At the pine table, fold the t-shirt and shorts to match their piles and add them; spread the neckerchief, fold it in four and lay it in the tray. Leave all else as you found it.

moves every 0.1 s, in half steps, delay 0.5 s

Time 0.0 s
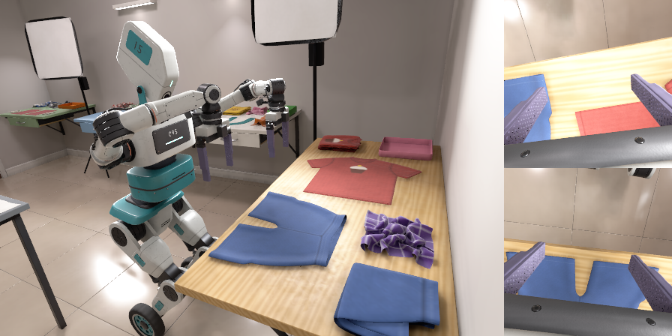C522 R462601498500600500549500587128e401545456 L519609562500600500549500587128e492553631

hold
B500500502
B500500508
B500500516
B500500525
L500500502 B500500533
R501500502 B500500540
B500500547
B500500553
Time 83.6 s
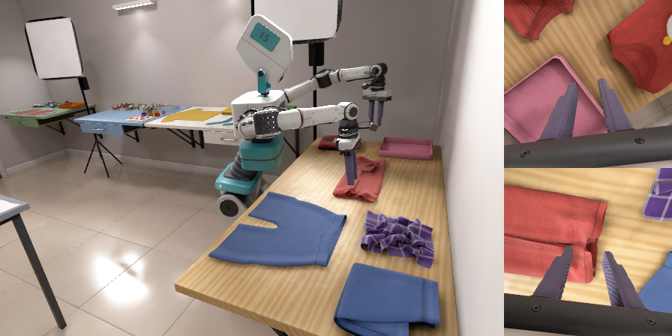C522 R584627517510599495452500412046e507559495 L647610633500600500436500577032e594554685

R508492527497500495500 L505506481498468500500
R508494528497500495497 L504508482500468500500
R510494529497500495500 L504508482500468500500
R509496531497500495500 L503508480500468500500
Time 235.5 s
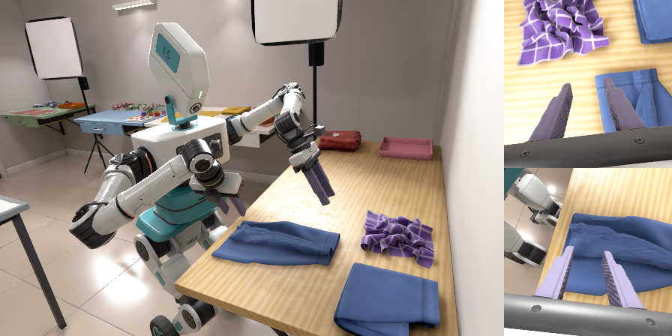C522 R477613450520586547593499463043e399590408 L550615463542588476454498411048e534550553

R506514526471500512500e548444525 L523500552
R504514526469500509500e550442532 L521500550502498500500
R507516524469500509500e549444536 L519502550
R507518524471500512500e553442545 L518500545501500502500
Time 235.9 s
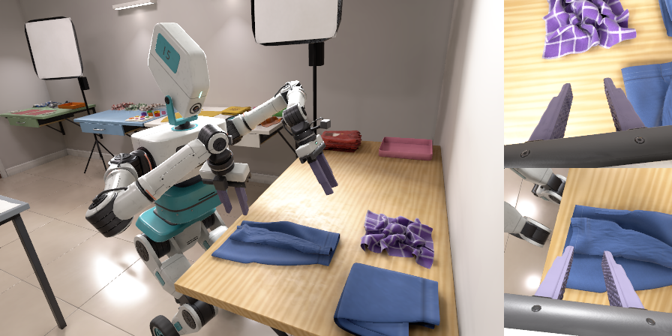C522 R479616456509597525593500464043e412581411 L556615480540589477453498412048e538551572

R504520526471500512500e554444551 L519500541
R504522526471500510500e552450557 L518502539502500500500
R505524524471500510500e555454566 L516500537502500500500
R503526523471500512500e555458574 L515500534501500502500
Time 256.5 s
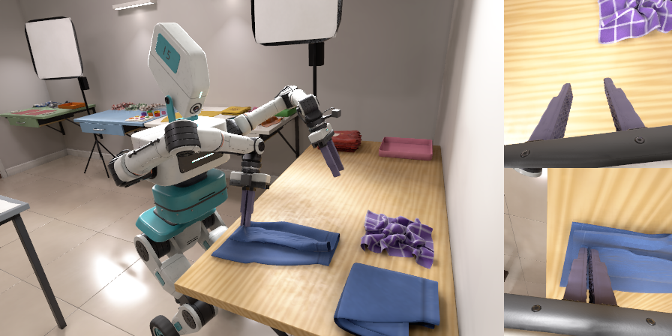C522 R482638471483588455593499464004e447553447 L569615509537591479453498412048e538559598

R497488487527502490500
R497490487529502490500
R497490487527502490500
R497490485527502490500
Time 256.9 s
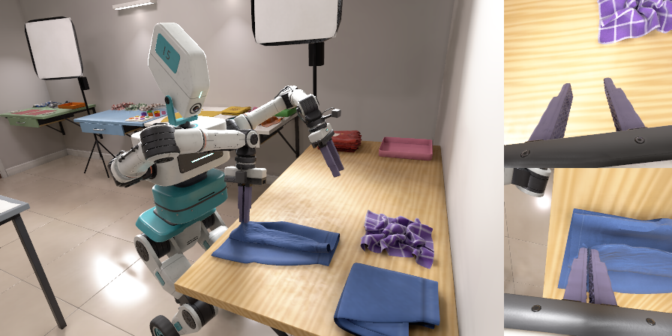C522 R481632468492597477593499463004e432553431 L569615509537590479453498412048e538559598

R495492487527500490500e441526464
R495494485527502490500e440528468
R495494485527502490500
R495496485527502490500
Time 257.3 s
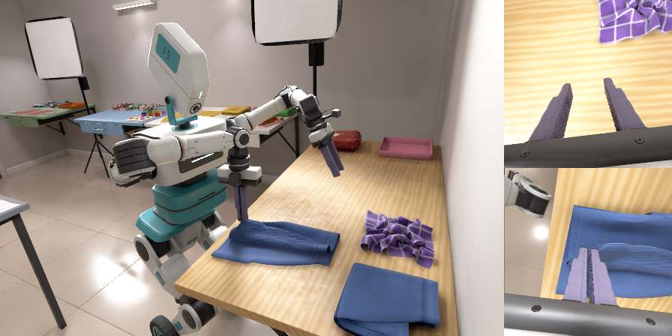C522 R481629465499600496593500463004e423556422 L569615509537591479453498412048e538559598

R495498485527502488500
R494498482527502488500
R494500482527502490500
R494500482527502488500
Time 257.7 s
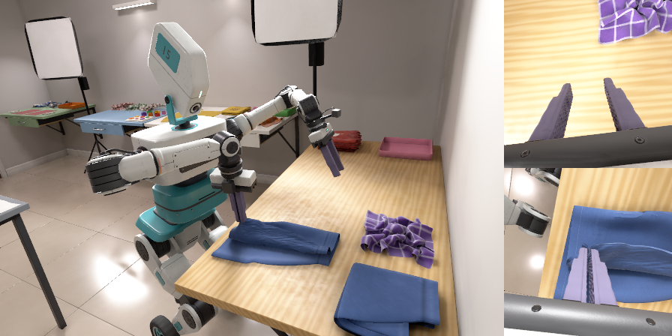C522 R480627462508598519592500461004e406565413 L569615509537590479453498412048e538559598

R494502482527502488500
R494502482527502488500
R494502482527502488500
R492502482525502487500
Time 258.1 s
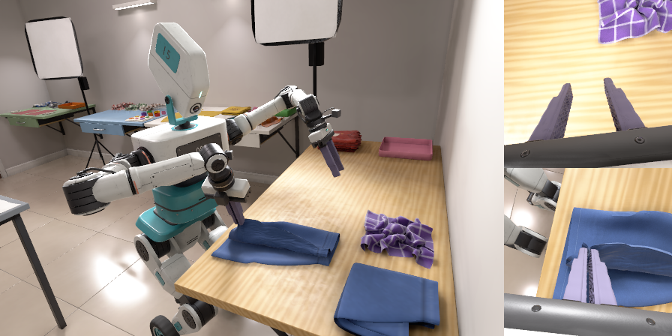C522 R478627458517590539592500460004e394574409 L569615509537591479453498412048e538559598

R492504482525502487500
R494504482527502488500
R494504482527502490500
R492504482527500490500
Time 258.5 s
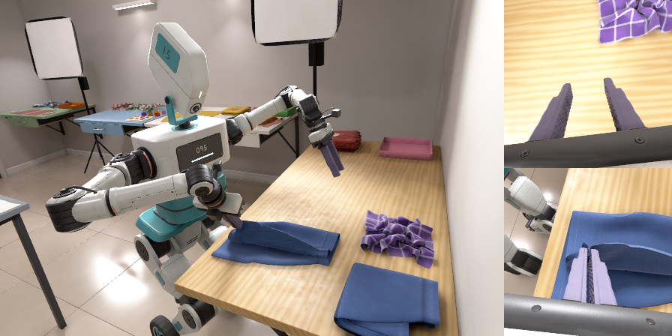C522 R477627454526578557591500459004e384582408 L569615509537591479453498412048e538559598

R492506482527500488500
R494510482526502485500e489524504
R493510484525502487500e491524504
R493512484525502487500e497528503
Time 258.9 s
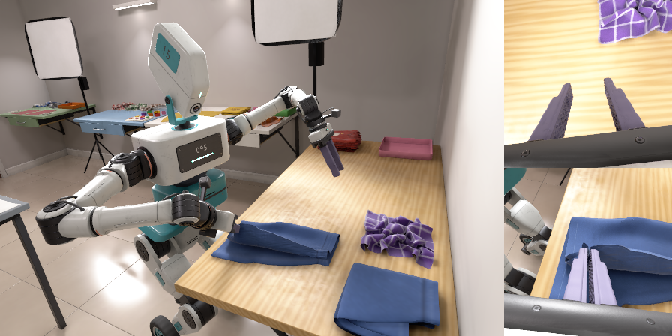C522 R476628450534562571590500457004e377589408 L569615509537591479453498412048e538559598

R495512485523500489500e499526504
R495510487521500490500e503522503
R496508491516500493500
R497508495512500494500
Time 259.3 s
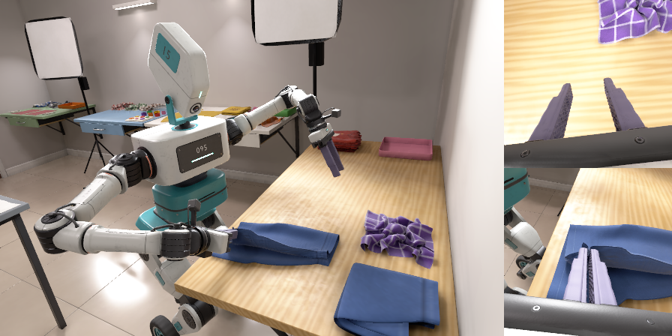C522 R474629446540542581590500456004e374595409 L569615509537590479453498412048e538559598

hold
hold
hold
hold
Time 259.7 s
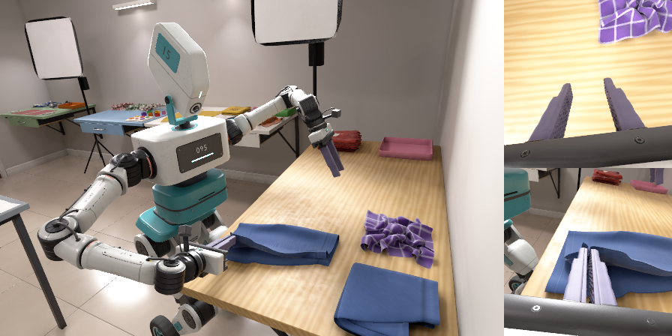C522 R473632443543525587590500456004e375600410 L569615509537591479453498412048e538559598

R499504498
R497508497498500501500
R495510497
R495510495498500501500
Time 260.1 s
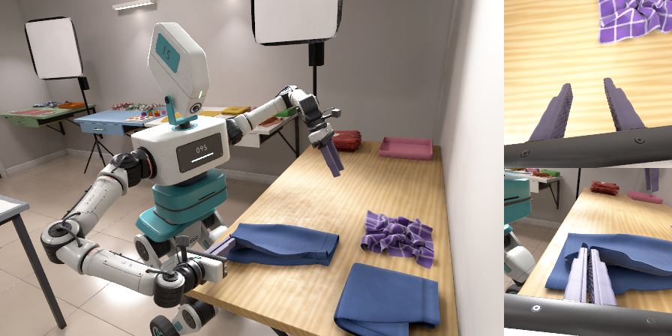C522 R473632442543521588590500456004e375601410 L569615509537590479453498412048e538559598

R495512495498500501500
R495510497498500501500
R497506497498500501500
hold
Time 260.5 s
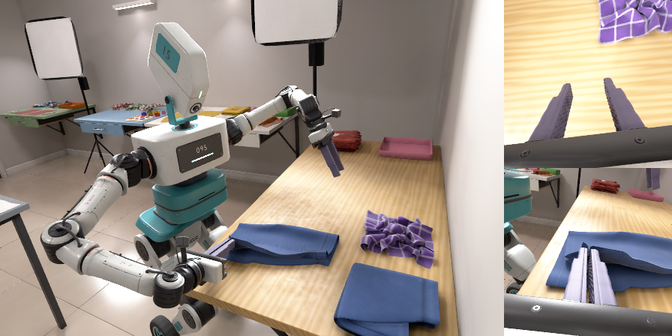C522 R472634442543522587590500456004e375601410 L569615509537591479453498412048e538559598

hold
hold
R500500500500500500536
hold
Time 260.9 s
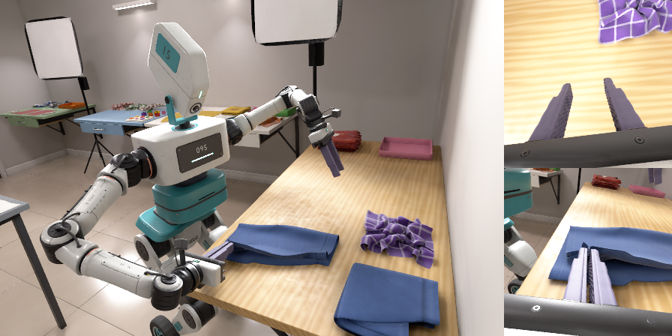C522 R471636441543524587590500456004e374601410 L569615509537590479453498412048e538559598

hold
hold
hold
hold
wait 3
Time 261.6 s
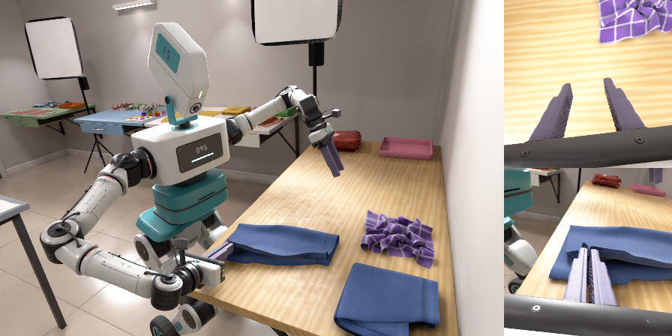C522 R471636441543524587590500456025e375601410 L569615509537591479453498412048e538559598

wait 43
R491498486498500500503
R485492468496500501510
R478484454491500504500
R475478447486500507500
R480470454479502512500
R489462469474502515500
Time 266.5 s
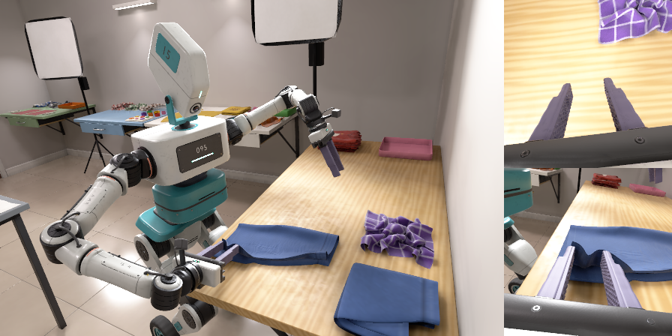C522 R471636440543524587590500456040e374601410 L569615509537591479453498412048e538559598

R496460481472500514500
R502462484470502514500
R505464487470502514500
R508464492472502514500e515460497 Le500500502
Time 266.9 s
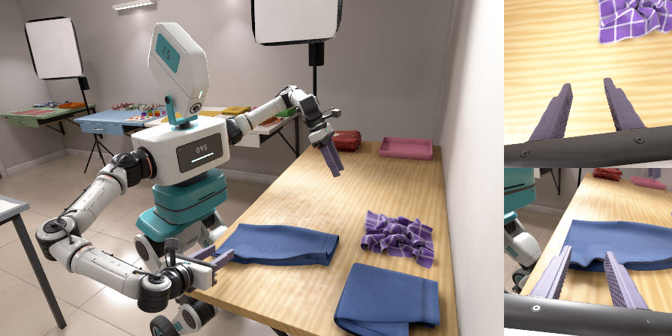C522 R466632430542533584589500455050e372596410 L569615509537590479453498412048e538559598

R513466497472502514500
R515470499472500516500
R518472500472500516500
R522474503472502514500
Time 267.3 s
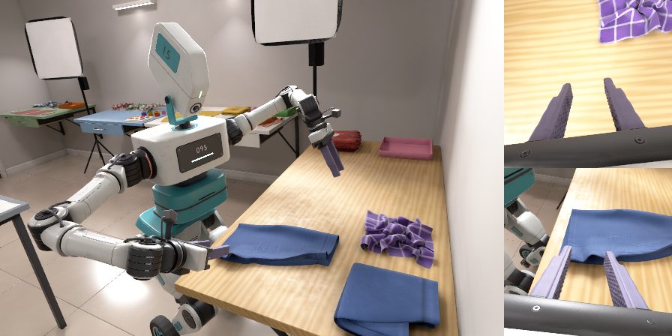C522 R465623425539556574589499454050e372588409 L569615509537591479453498411048e538559598

R521478505476502513500
R519482506479500512500
R515488506484500509500
R511492505488500506500
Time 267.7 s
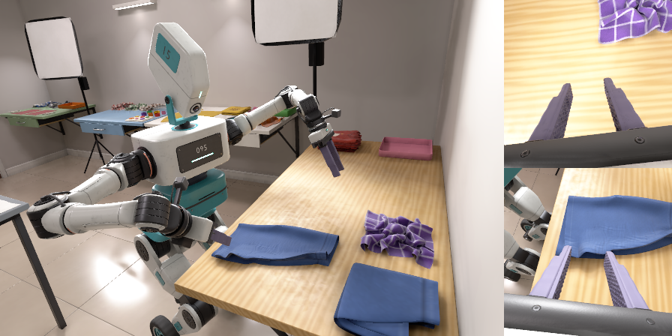C522 R468616425531574559589500453050e378580408 L569615509537591479453498412048e538559598

R505496503
hold
R500500500
hold
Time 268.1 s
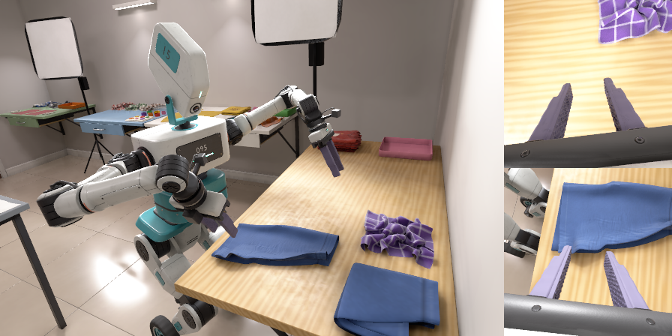C522 R472612426524585546588500453050e384575408 L569615509537591479453498411048e538559598

B501500500
B510500498
B525500496
B539500494
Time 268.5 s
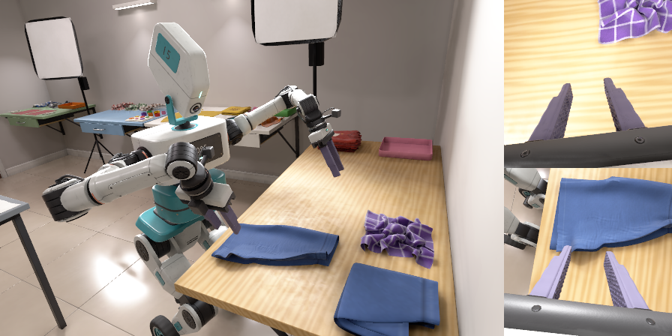C522 R473611426522588541588500453050e387573409 L569615509537590479453498412048e538559598

B546500493
B543500493
B532500494
B515499497
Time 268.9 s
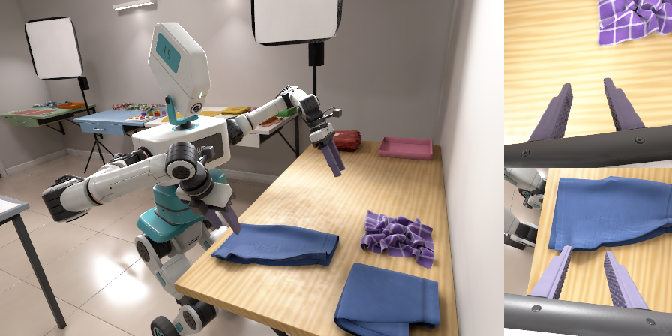C522 R476610423523588541588499452050e390573405 L572614505537590478453498412048e542559594

hold
hold
hold
hold
